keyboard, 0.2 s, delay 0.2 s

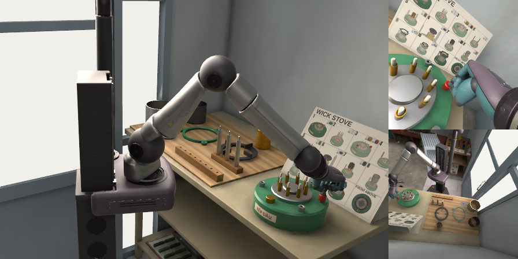R 465 667 1191, 15 97 21, 81 -24 53, 0, tips 22 44 80, 17 47 124, 6 44 74, -10 40 66, -22 39 60. Base. Camera 776, 2 37 93, 100 -6 0

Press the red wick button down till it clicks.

-
